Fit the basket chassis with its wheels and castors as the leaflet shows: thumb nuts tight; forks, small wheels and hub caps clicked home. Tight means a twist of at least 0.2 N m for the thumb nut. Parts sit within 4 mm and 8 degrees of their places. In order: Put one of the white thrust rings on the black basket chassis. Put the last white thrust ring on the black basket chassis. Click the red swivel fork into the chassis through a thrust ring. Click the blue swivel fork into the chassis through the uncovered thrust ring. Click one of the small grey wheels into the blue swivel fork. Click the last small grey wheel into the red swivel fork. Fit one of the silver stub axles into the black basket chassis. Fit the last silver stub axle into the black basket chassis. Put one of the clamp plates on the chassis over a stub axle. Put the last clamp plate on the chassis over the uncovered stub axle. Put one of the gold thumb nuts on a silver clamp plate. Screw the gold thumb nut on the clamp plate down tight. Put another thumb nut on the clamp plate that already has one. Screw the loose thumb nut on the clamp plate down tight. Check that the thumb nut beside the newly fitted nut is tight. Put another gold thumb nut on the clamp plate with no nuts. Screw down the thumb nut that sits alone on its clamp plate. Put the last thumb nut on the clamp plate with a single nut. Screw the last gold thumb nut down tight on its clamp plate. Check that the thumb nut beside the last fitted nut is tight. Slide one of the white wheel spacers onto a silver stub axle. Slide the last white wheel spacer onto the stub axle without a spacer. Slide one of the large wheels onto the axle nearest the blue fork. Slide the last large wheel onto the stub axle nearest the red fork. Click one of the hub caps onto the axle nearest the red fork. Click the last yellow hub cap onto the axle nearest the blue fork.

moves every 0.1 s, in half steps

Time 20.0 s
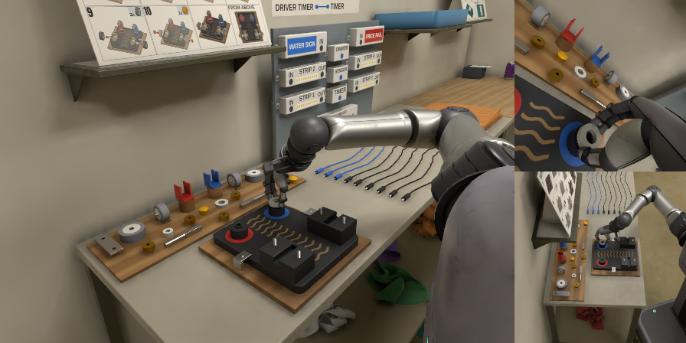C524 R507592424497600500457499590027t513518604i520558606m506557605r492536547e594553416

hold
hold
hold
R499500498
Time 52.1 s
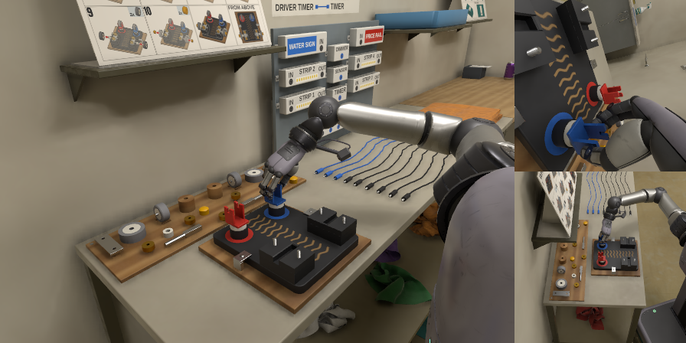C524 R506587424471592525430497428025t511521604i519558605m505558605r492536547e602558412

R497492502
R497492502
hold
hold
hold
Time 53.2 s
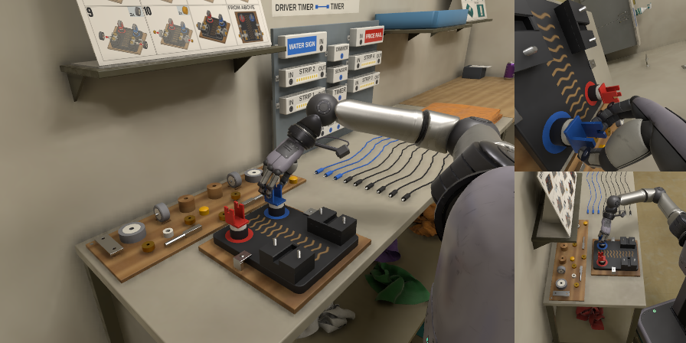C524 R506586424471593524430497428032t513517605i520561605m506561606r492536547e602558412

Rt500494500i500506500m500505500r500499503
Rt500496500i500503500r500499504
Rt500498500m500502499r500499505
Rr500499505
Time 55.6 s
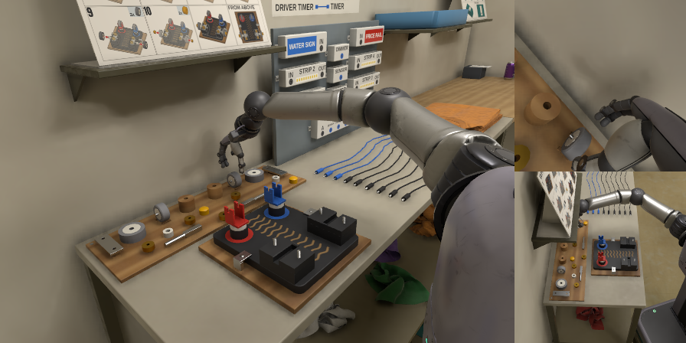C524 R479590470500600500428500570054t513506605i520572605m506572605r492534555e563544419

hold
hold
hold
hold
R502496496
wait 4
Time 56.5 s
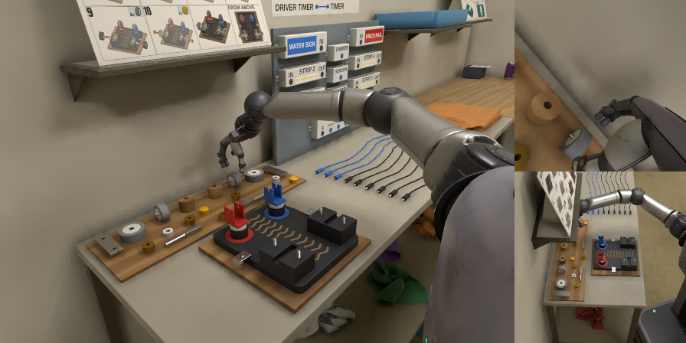C524 R479590469500600500428500570054t513506605i520572605m506572605r492534555e563543419

R500514500
R500528500
R500540500
R500540500
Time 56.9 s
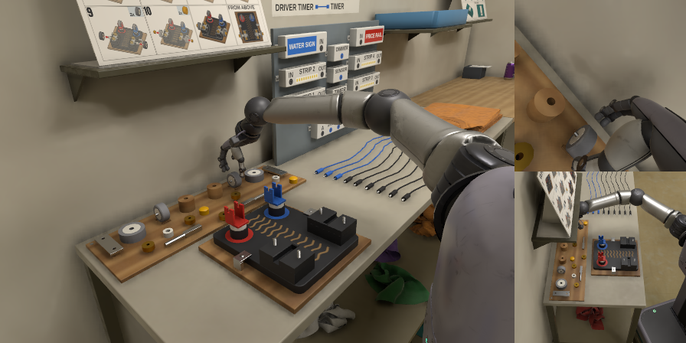C524 R479595470500600500428500570054t513506605i520572605m506572605r492534555e563544419

R502530499
hold
R501506497
Rt500504500i500496500m500496500
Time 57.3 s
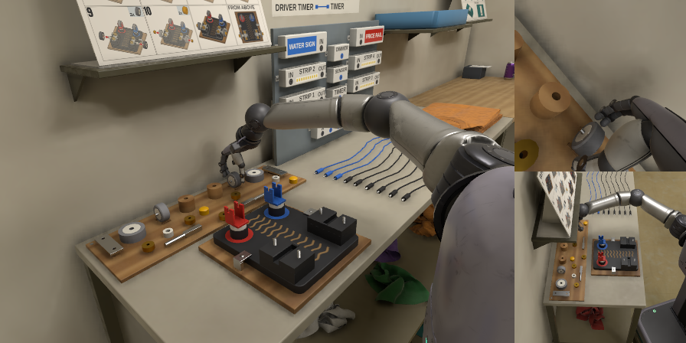C524 R480598470500600500428500570054t513506605i520572605m506572605r492534555e563545419

Rt500505500i500495500m500495500
Ri500495500m500495500
Rt500504500i500495500m500495500
Rt500504500i500495500m500495500
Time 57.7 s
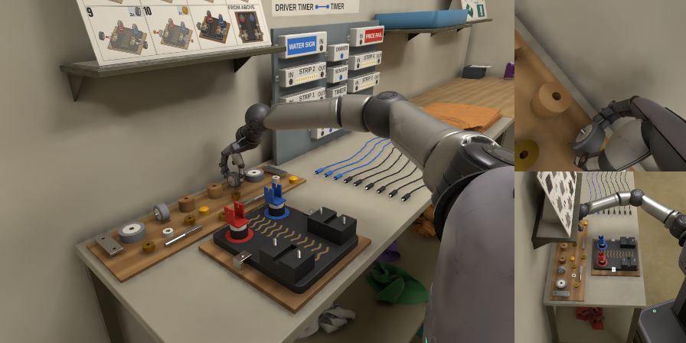C524 R479598470500600500428500570044t513511605i520567605m506567605r492534555e563545419

Rt500504500i500495500m500495500
Rt500499500i500499500m499500500
Rt501508499i500497500m500497500
Rt501517497i499493499m500493498r500500498
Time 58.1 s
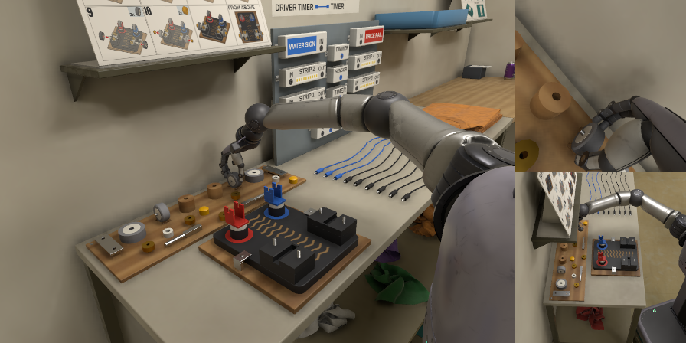C524 R479598470500600500428500570040t513512605i520565605m505565605r492534555e563545419

Rt502524495i499489498m500490497
Rt501522495m499490497r500500497
Rt502523494i499487497m499487496
Rr500500498
Rm500488497r500500498
Rr500500498
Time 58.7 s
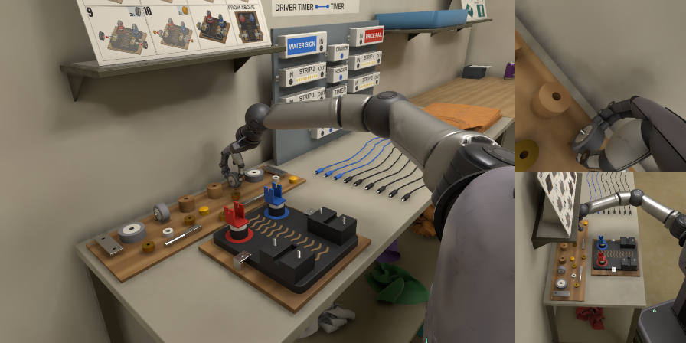C524 R479598470500600500428500570037t513514604i520563605m505563605r492534550e563545419

hold
Rr500500498
R502494496
R507468486
R516440467r500501499
R535422435
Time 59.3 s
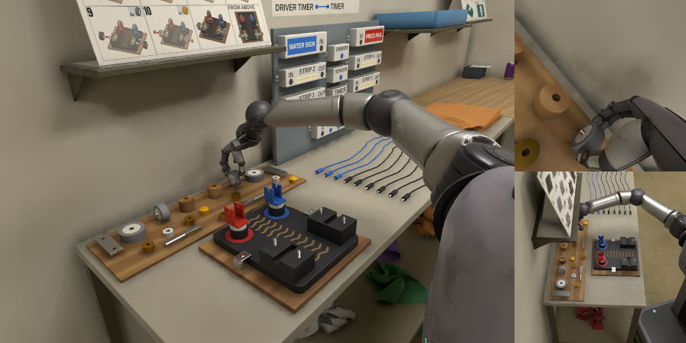C524 R480594468500600500428500570037t513514604i520563605m506563605r492534548e565544419

R553418401
R566422377502502499500
R571424367r500501499
R574426363
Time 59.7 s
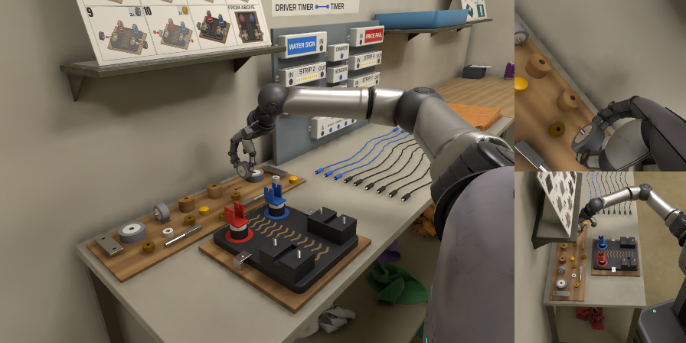C524 R489582452500600501429500570037t513514604i520563605m506563605r492535548e579544419

R574426363
R571432367
R566444377
R549478409
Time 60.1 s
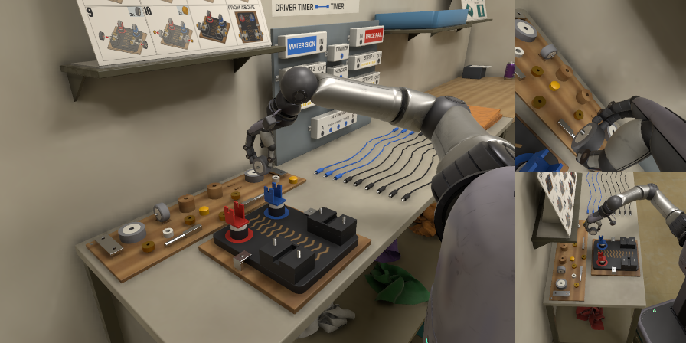C524 R501572432500600501429499570037t513514604i520563605m506563605r492536547e590549417

R531510443
R514522471
R505518487
hold
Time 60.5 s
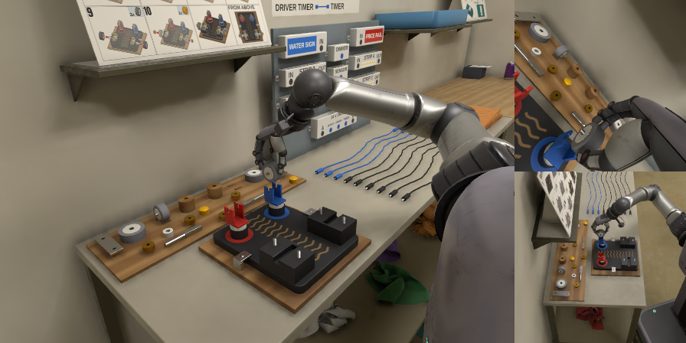C524 R505573425500600501429500570037t513514604i520563605m506563605r492536547e593552416

hold
hold
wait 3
R497500499
hold
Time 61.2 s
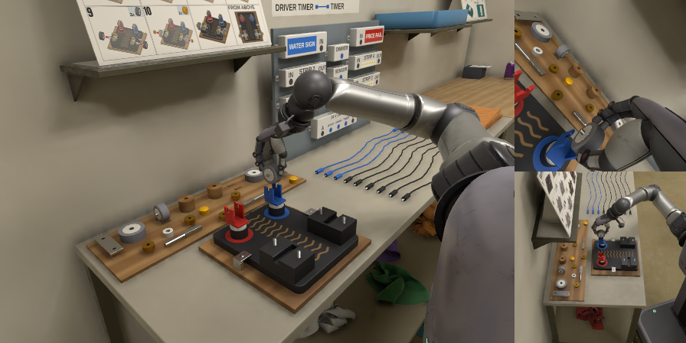C524 R505574425501600501429500570037t513514604i520563605m506563605r492536547e593552416

hold
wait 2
R501506497502496499500
R501512497503494498500
R501518497
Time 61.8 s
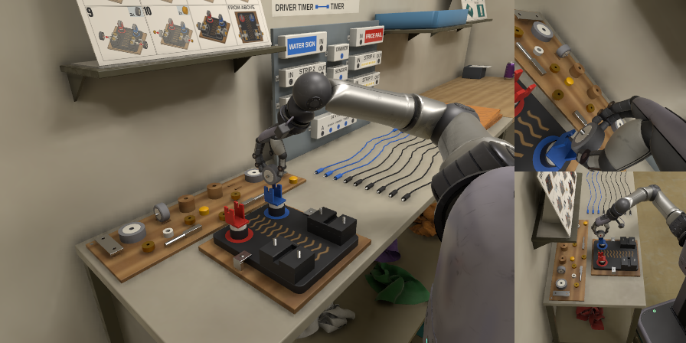C524 R505575425501600501428500569037t513514604i520563605m506563605r492536547e594552416

R501520497
hold
hold
hold
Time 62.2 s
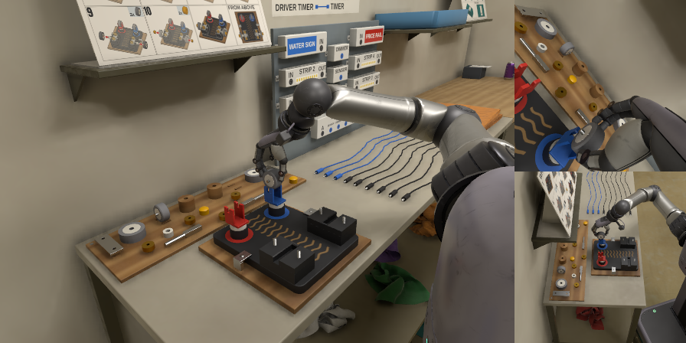C524 R505577425501600502427500568037t513514604i520563605m506563605r492536547e594553416

hold
R499500498
hold
R499502498
R499510498
R499520498
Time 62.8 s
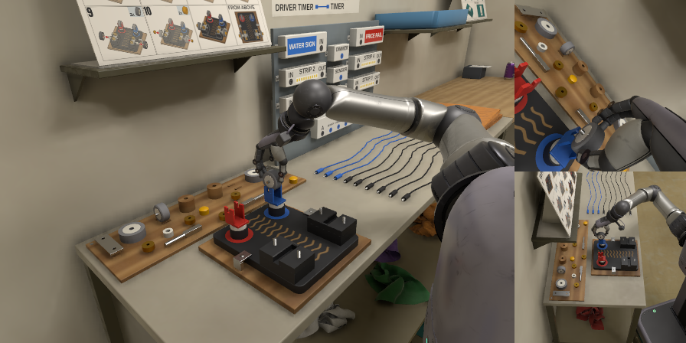C524 R505578425501600502427500568037t513514604i520563605m506563605r492536547e594553415

R501526497
R501526497
hold
hold
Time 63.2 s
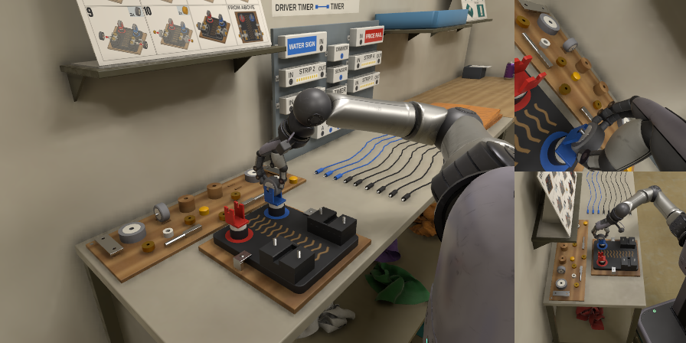C524 R505582425501600502427500568037t513514604i520563605m506563605r492536547e595554415

R499504498
hold
hold
hold
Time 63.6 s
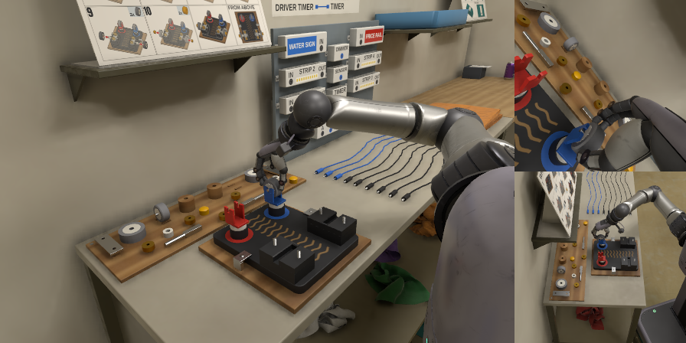C524 R505583425501600502427500568037t513514604i520563605m506563605r492536547e595554415

R499506498t501527493i499485497m499486495
R499512498t502533489i498482496m499482494
R499520498t503534488m499482493
R500524500t504536487i498481495m499481493
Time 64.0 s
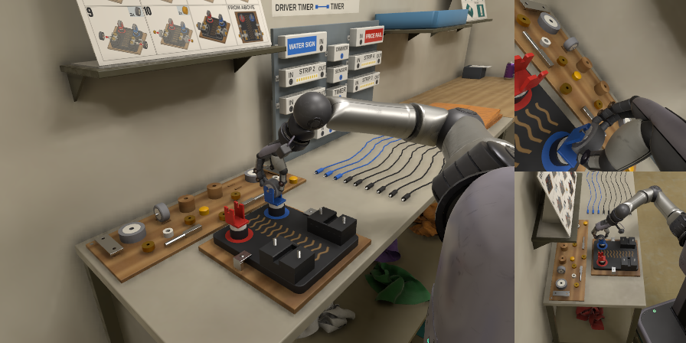C524 R505583425501600502427499568036t512514604i519563605m505563605r492536547e595554415

R500524500
hold
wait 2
R500514500
R500506500
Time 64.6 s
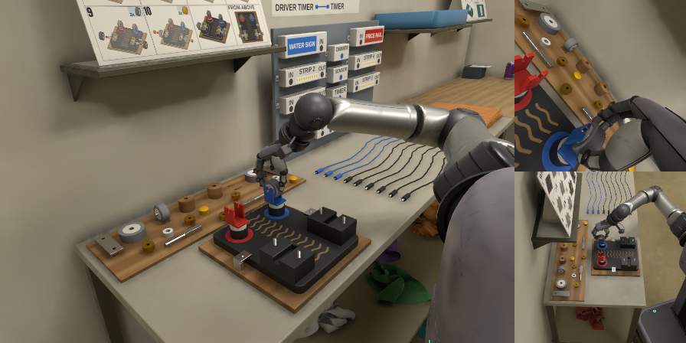C524 R505583425500600503427498568036t512514604i519563605m504563605r492536547e596554415

R500498500
R500492500
R500492500
hold
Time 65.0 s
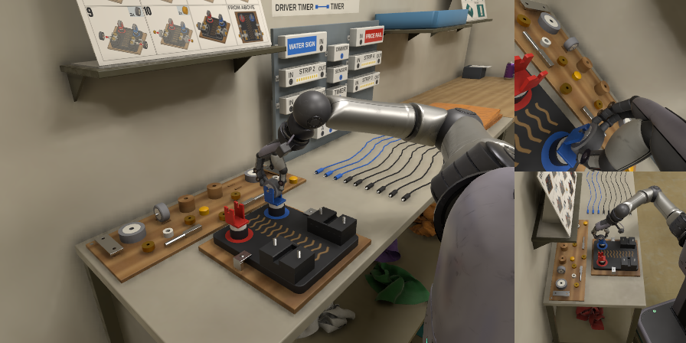C524 R504583425502600502427500568036t512514604i519562605m505562605r492536547e595554415

hold
Rt504537487m500483494
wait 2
R501494497t501520495i499490498m500491497
Rt499500500i499500500m499500500
Rt500498500i500501500m499501500
Rt500497500i500503500m499502500
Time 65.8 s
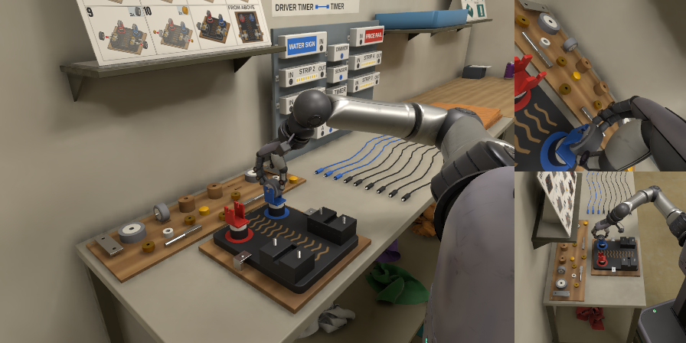C524 R505582425501600502427500568039t512512605i519564605m504564605r492536547e595554415

Rt500497500i500504500m500503500
Rt500493500i500507500m500508500r500499502
Rm501507500r500499504
Rt500497500r500498505
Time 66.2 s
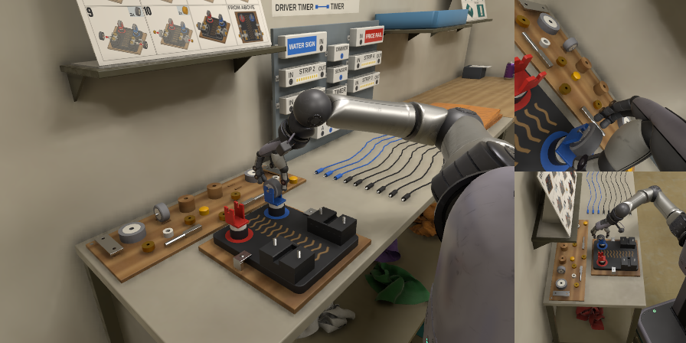C524 R505582425501600502427500568052t512506605i519570605m505571605r492535550e595554415

Rr500499505
Rr500499504
R499480498r500500503
R497444499
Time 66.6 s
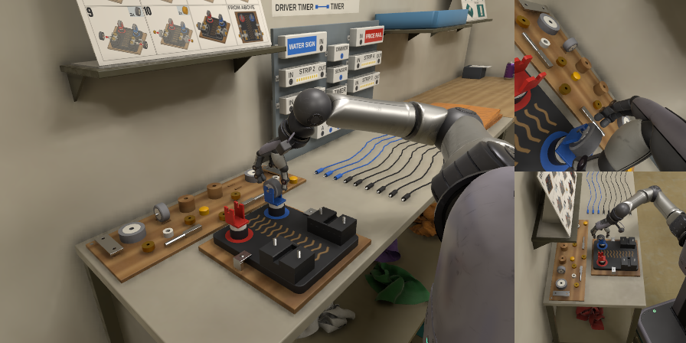C524 R505581425502600502427500568053t512506605i519571605m505572605r492534555e595554415

R478426500t500501500
R445436501
R406466504i500501500e413436521
R366498506498502501500e383434519
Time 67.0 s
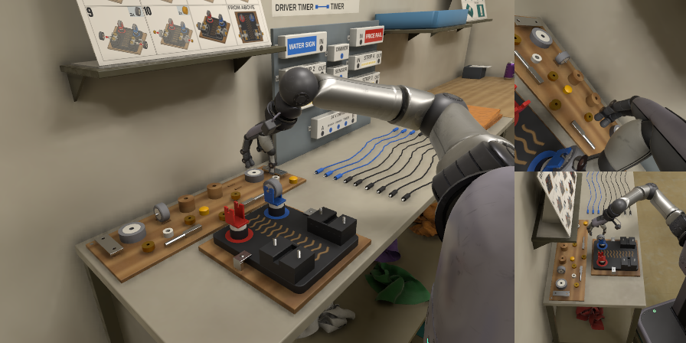C524 R496572426502600502427500568052t512507605i519571605m505572605r492534555e588547417

R339522508e356442513
R324536508
R319542507499502503500t500499500m500501500
R319542507
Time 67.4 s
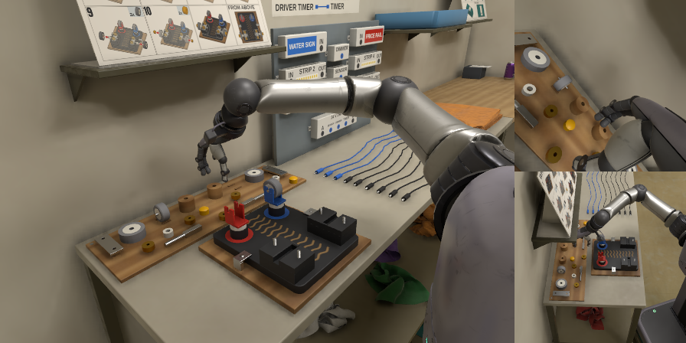C524 R470577427502600500428501569053t512507605i519572605m505572605r492534555e565538418

R320542506
R326544507
R354550505e354524442
R399558504
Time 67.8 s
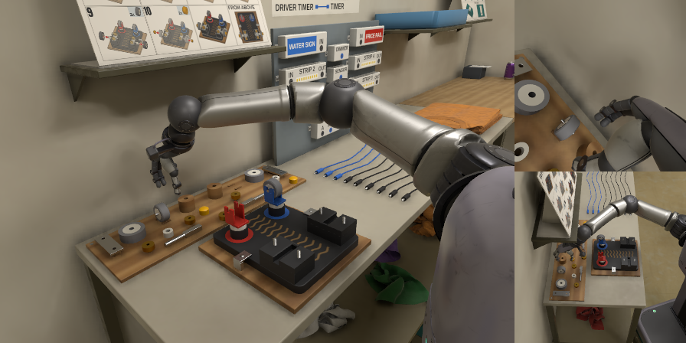C524 R444584428502600500428501570054t512506605i519572605m505572605r492534555e538537410

R443554502501502504500
R477538501
hold
R499506498501500502500
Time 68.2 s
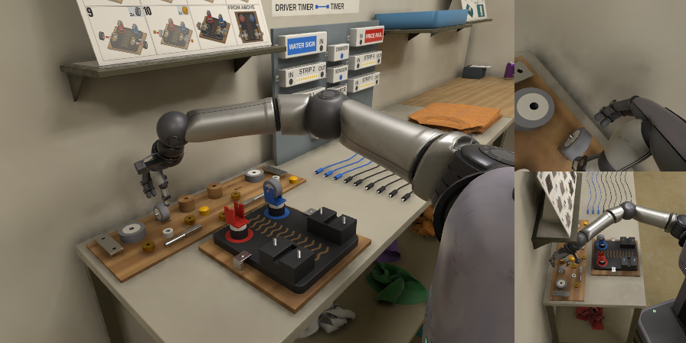C524 R439591429500600500429500570054t512506605i519572605m505572605r492534555e531541407

hold
hold
R501498497
hold
hold
R501496497
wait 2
R503510498
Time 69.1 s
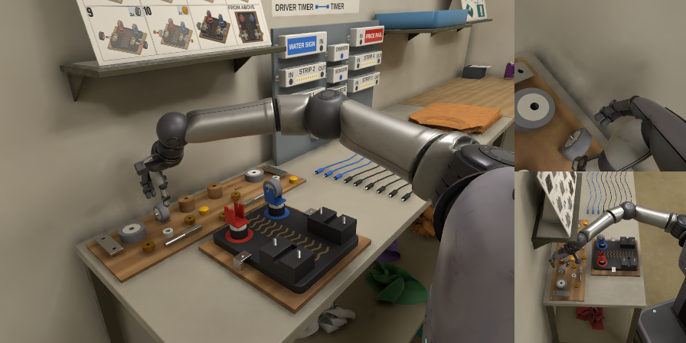C524 R439591429500600500428500570054t512506605i519572605m505572605r492534555e531541407

R506526498
R506538498
R503538498
R501528497
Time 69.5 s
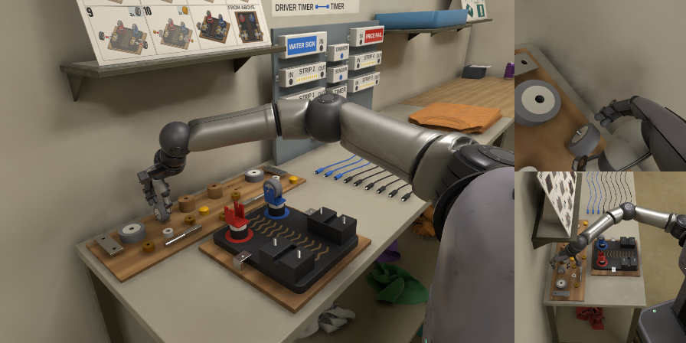C524 R439596429500600500429500570054t512506605i519572605m505572605r492534555e532542407

R501514497
hold
Rt500504500i500496500m500496500
Ri500495500m500495500
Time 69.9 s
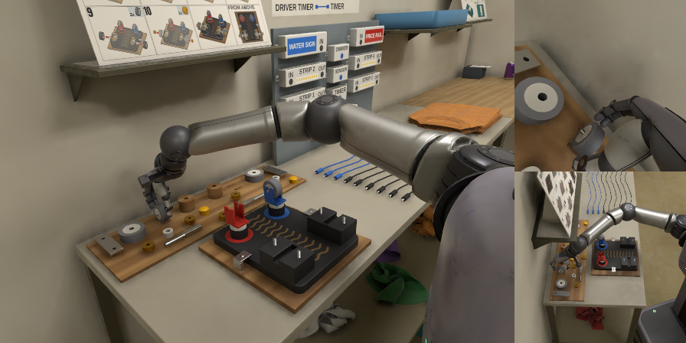C524 R439597429500600500428500570053t512507605i519571605m505572605r492534555e531543407

Rt500504500m500495500
Rt500504500i500495500m500495500
Rt500504500i500495500m500495500
Rt500504500i500495500m500495500
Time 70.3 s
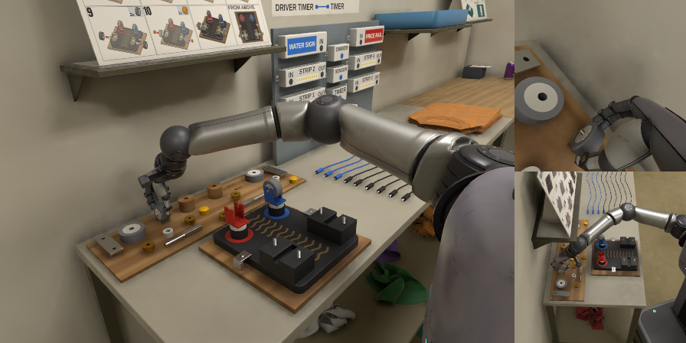C524 R439597429500600500428500570040t512512605i520565605m505565605r492534555e531543407

Rt500504500i501500500m500498500
Ri500498500
Rt501513498i500494499m500494498r500500498
Rt502521496i499489498m500490497
Rt502522495i499488498m500489497r500500497
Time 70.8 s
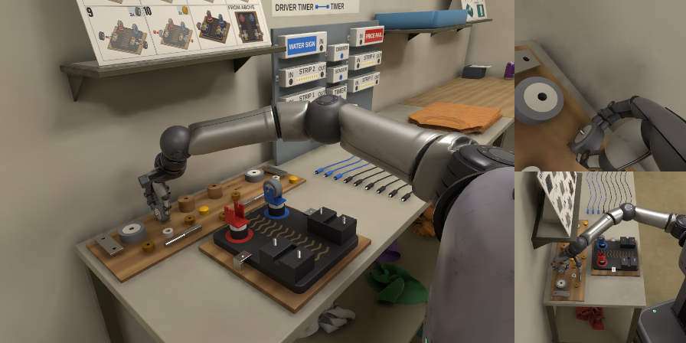C524 R439597429500600500429500570037t513515605i520563605m506564605r492534553e531543407

Rt502523494i499486497m499487496
Rr500500498
Rr500500498
Rr500500498
hold
Rm500488497r500500498
R502494496
R515470490
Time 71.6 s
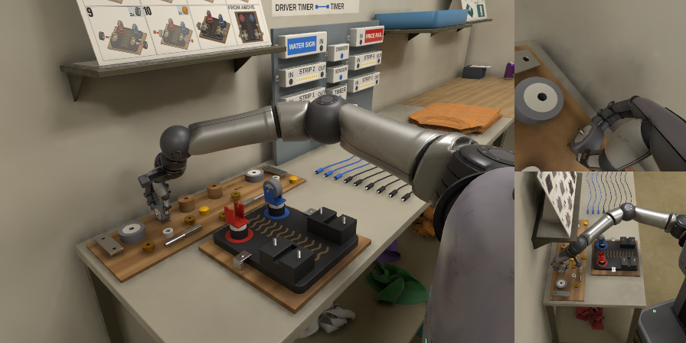C524 R439597429500600500428500570036t513515604i520563605m505563605r492534549e531543407

R531440481r500501499e534478518
R565422463
R597418446
R621420432
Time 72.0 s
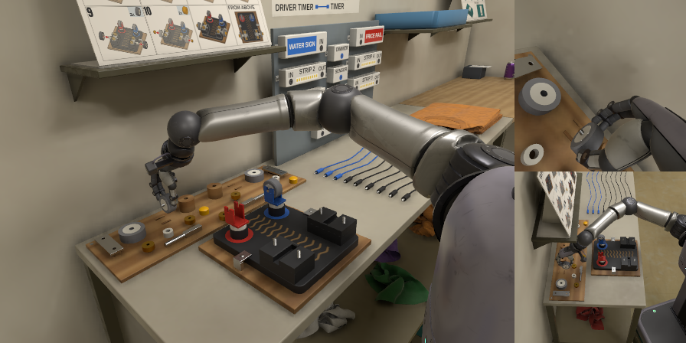C524 R445590426500600500429500570036t513515604i520563605m505563605r492535548e540539412

R632424427t502523494r500501499
R636426422e616488528
R636428422
R632432424
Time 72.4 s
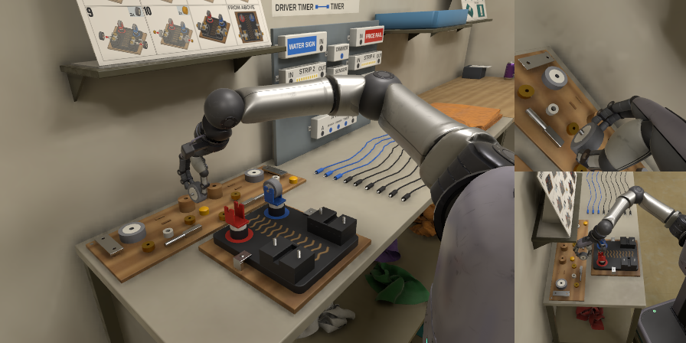C524 R465578415499600501428499570036t513515604i520563605m505563605r492536547e558535417

R621442432
R590476448
R557510466
R526524482
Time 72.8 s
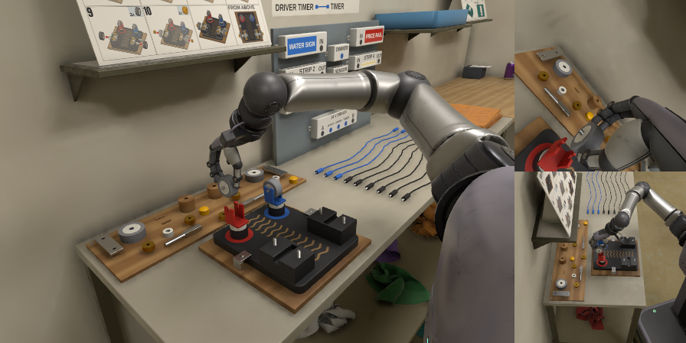C524 R482571406499600501428499570036t513515604i520563605m505563605r492536547e570536418

hold
hold
hold
hold
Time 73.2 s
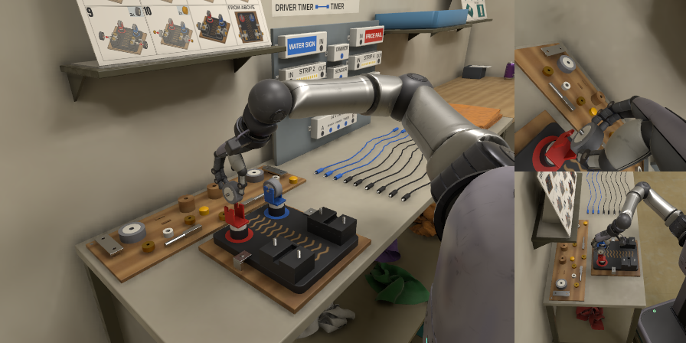C524 R485574404500600500428500570036t513515604i520563605m505563605r492536547e571537418

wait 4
R499500498
hold
hold
R497506499501498497500
R497514499502496496500
R497520499
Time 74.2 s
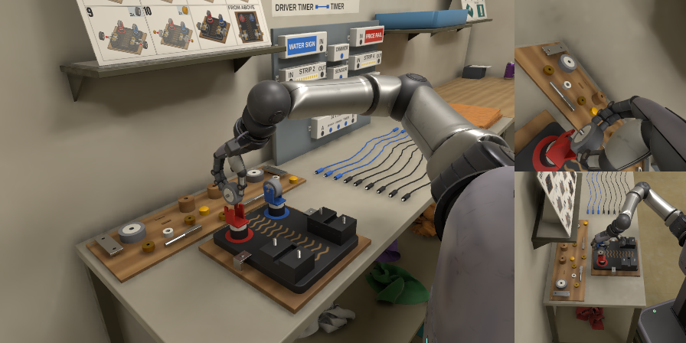C524 R484575405501600501428500569036t513515604i520563605m505563605r492536547e571537418

R499522498
R501516497
hold
hold
